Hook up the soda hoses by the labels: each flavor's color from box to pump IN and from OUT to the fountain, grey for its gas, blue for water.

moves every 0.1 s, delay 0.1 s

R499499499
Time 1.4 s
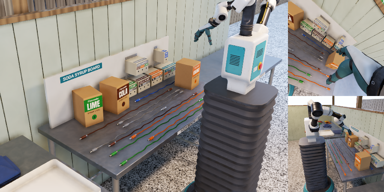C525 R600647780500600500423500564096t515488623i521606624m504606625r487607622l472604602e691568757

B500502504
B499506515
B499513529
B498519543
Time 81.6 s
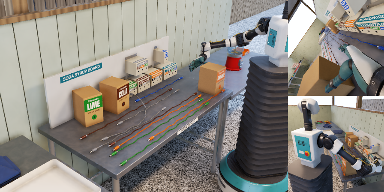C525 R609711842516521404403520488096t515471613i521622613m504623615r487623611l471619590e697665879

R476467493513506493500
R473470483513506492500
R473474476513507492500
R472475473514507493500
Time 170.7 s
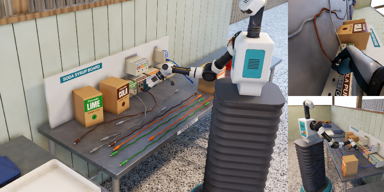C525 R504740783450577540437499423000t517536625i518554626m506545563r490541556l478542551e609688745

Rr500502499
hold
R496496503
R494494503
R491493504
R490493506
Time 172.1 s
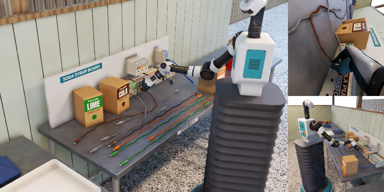C525 R502739784451577540437500423000t520537625i517554626m506544566r490542559l479541554e606686745

R491495510
R490495511
hold
R490494511
hold
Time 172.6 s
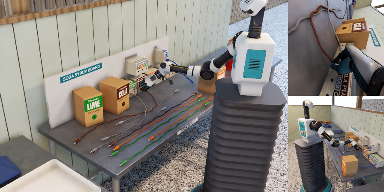C525 R502739784451578540437500423000t520537625i517554626m506544568r490541560l479541554e605685745

R490495511
hold
hold
R491497509
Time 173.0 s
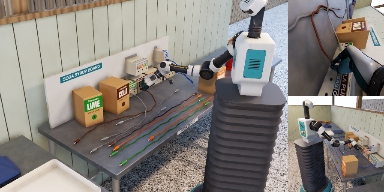C525 R502738785451577540437500423000t519535625i517553626m506544568r490541560l479541554e605685745

R491497510
R491498511
R491499511
R491498511
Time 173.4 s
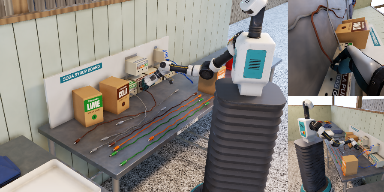C525 R502738785451577540437500423000t519535625i517553626m506544568r490541560l479541554e604684745

R492497512
R491496511
R491495510
R490495509
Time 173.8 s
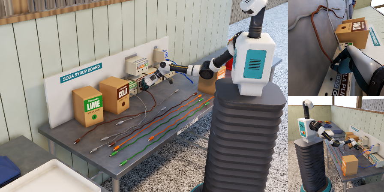C525 R502738785451577540437500423000t520535625i517553626m506544568r490541560l479541554e604684745

hold
R489496508
R489498508
R490499509
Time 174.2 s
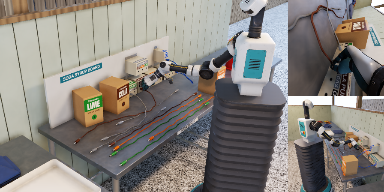C525 R501738785451577540437500423000t520534625i517552626m506544568r490541560l479541554e604684745

hold
R491499510
R492499511
hold
R491497510
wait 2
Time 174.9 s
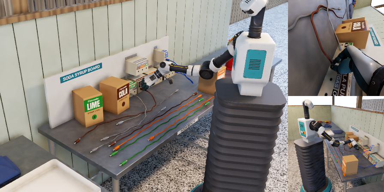C525 R501738785451577540437500423000t520534625i517552626m506544568r490541560l479541554e604684745

R497498504r500500501l500500501
R503499498t496507498i500498499m500500502r500500502l500500502
R503499497t496499499i499506500m500500505l501499504
R502498497t497494500i498511500m500500506r500500502l500499504
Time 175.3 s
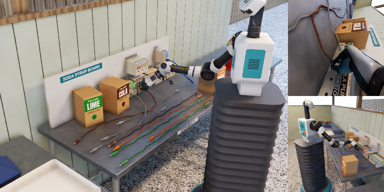C525 R502738784450576541436500423000t517535625i516554626m506543570r490541561l479540556e608687745

R502493496t498493500i499511500r500500502l500499503
R504488494t499494500i499510500r500500502
R508483493i500504500r500500502l501500501
R512480492t500499500i500501500r500500502
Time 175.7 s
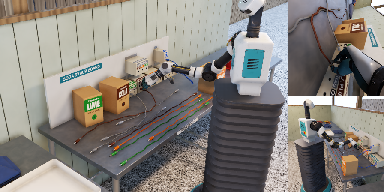C525 R504734783450576542436500423011t515529624i515566626m506544574r490541564l478539559e611689745

R519479492500504500500
R526480493500509500500r500499501
R528486498500514500500r500499501
R526491503500517501500
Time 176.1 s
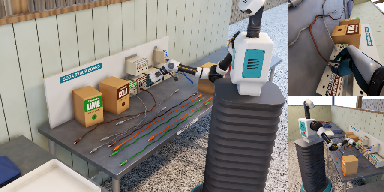C525 R512728781454576546429500429011t515528625i515565626m506544574r490541565l479539559e621692746

R523495507500518501500
R523497508501518501500
R522499510501518500500
R522501510500518500500
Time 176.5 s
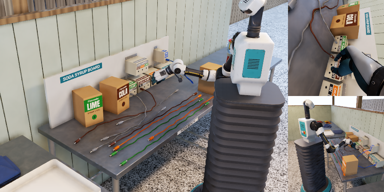C525 R524726785469575558412500453011t515528625i515565626m506544574r490540566l479539559e634695744

R522501511500518500500
R522500511501518500500
R522500511501519501500
R522501511501519501500
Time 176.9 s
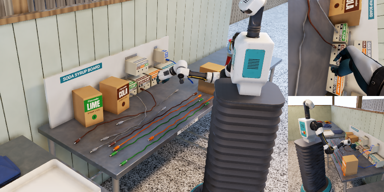C525 R534727791485575564402499478011t515528625i515565626m506544574r490540566l479539559e640697743

R521501512501518500500
R521501512501518500500
R521500512501518500500
R522501512500518500500
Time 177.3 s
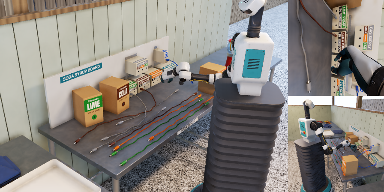C525 R543728795500575567400499501011t515528625i515565626m506544574r490540566l479539559e642697742

R522502512500518500500
R522502513501519500500
R521503512501518500500
R520506512501518500500
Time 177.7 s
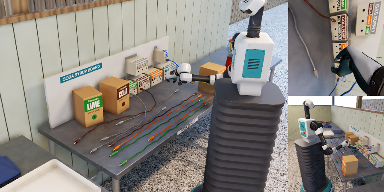C525 R553729801517575564404498528011t515528625i515565626m506544574r490540566l479539559e644697742

R519510511501518500500
R516513510501518500500
R512516507500513500500
R508517504500508500500
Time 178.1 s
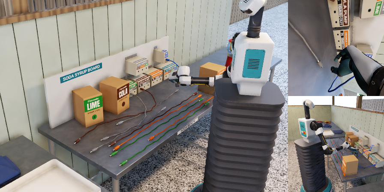C525 R562736806534574558415498553011t515528625i515565626m506544574r490540566l479539559e642698741

R504515502500504500500
R501511500
R500505499
hold
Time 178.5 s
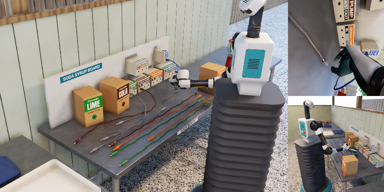C525 R563741807536574556417498556011t515528625i515565626m506544574r490540566l479539559e641698739

hold
R499507498500501500500t500502499i500498499
R498515497t500502500i500498500
R498516496500501500500
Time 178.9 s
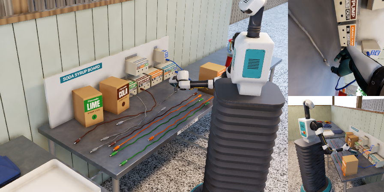C525 R562744806536574556417498556009t515530624i516564625m506544574r490540566l479539559e639699738

R499513497
R499510498
R500507499
R500505499
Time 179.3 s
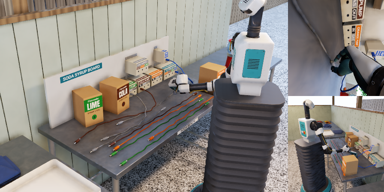C525 R562750806537574556418498557008t515530625i516563626m506544574r490540566l479539559e637700736

R500504499
R500503499
R500502499
R500501499
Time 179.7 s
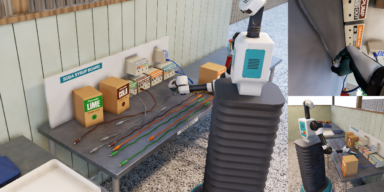C525 R562751806536574556418498557008t514530625i516563626m506544574r490540566l479539559e637700735

hold
hold
Rt501505500i500494500
hold
Rt502506500i501493500
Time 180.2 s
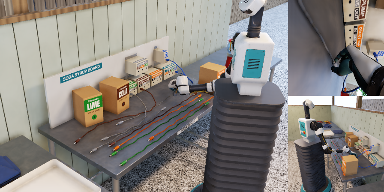C525 R562751806536574556418497557006t514532625i515562626m506544574r490540566l479539559e637700735

Rt501502499i500496499
Rt502513496i502486495m500500499r500500499l500500499
Rt503523491i504476490m500500497r500500497l500500497
Rt504530487i506469485
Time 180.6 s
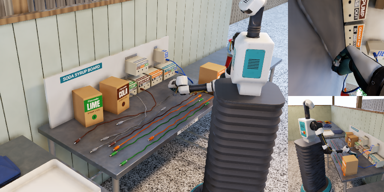C525 R562751806536574556418497557002t514534624i517559626m506544573r490540565l479539558e637700735

Rm500500497r500500497
R502506497499501499500t507529488m500500497r500500497l501501498
Rt510528488m500500497l501501498
Rt511529487m500500497r500500497l501501498
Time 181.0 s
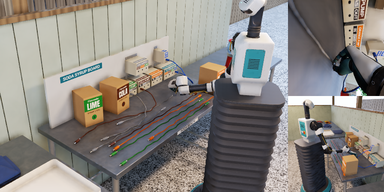C525 R562751806536574556418497557001t510535624i516558626m506544569r490540561l479540556e636700735

Ri505472486m500500497r500500497l500500498
hold
Rm500500497r500501498l500500498
hold
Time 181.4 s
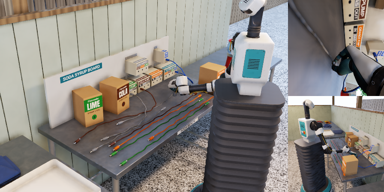C525 R562751806537574556418497557002t514534624i516558626m506544566r491540558l479540553e636700735

R501498500
R499482500t506530487m500501498r499501499l500501499
R495463501500499500500t505527489i505474488
R490459500500495500500t504520493i503482493m500501498r499501499l500501499
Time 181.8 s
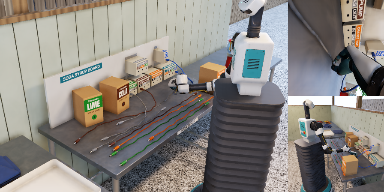C525 R561744806536574556418497557002t515534624i516558626m506545563r490541557l479541552e637699737

R487467498500490499500t503515495i502487495r500501499l500501499
R485477496500485499500
R485485495500482500500t502515495r500501499
R485490493500481500500
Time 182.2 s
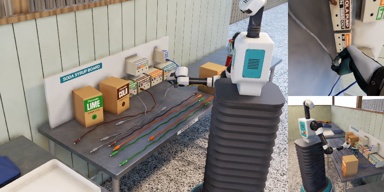C525 R555735806527574561409498542003t516534624i516559626m507545562r490542556l478542551e639698740

R485492491500481500500t501516495i503484494
R484493490500480500500
R484494489500480500500
R484495490500481500500t502519493i503481493
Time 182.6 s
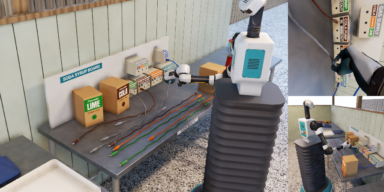C525 R547732802507574567401499511003t516534624i516559626m507545562r490543556l478542551e643696743

R484496490500481500500t502522492i503478492
R484496490500481500500t503525490i504476490
R484496489500481500500t503527489i505473488
R484496490500481500500t504530487i506471486
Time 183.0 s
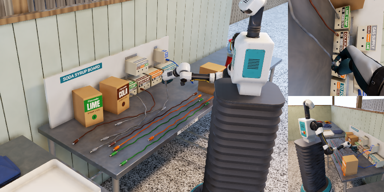C525 R539731798488574566401499483003t515534624i516559626m507545562r490543556l478542551e644695746

R484496490500481500500
R484497490500480500500t503530487
R484498490500480500500
R484500491500481499500
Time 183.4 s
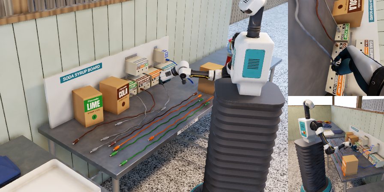C525 R532730794470574560410499456002t515534624i516558626m507545562r490543556l478542551e642692750

R484501491500481499500
R484504491499481499500
R484506492499480500500
R484509494500482500500
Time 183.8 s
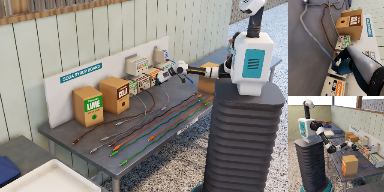C525 R524733790455574549426500432002t515534624i516558626m507545562r490543556l478542551e635690753

R483512495500486500500
R481513496500492500500t503524491i505477490r500501500
R481511499500497500500t502519493i503481492
R484507502t502518494i503482493
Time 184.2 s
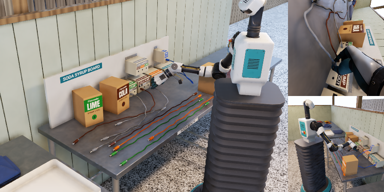C525 R516738789448574543436500423003t515534624i516559626m507545562r490543556l478542551e624689751

R488503505t502519493
R494500503t502515495i503486495
hold
hold
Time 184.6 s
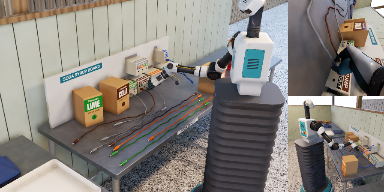C525 R512740791449574543436500423003t515534624i516559626m507545562r490543556l478542551e619688751

Rt501514495
hold
hold
R498497501
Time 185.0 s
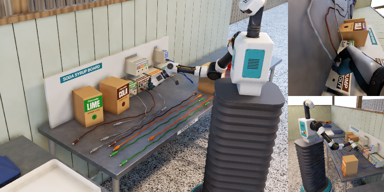C525 R512740791449574543436500423003t514534624i517559626m507545562r490543556l478542551e619688751

R496497503500499500500
R496497503
R497498502
R498498501
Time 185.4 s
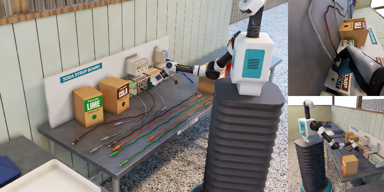C525 R511739792448574543437500423003t514534624i517559626m507545562r490543556l478542551e616687751

R498498500
R499498500
R499498501t503514496
R499498501
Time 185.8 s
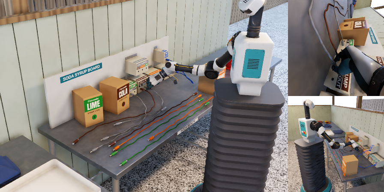C525 R510740793448574542437500423003t514534624i517559626m507545562r490543556l478542551e614686751

R499497500
hold
R500498499
hold
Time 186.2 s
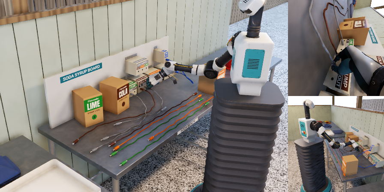C525 R509739793448574542437500423003t515534624i517559626m507545562r490543556l478542551e614686751

hold
R499498501500499500500
R498497502500497500500
R497496503500496500500t502516495i502484494
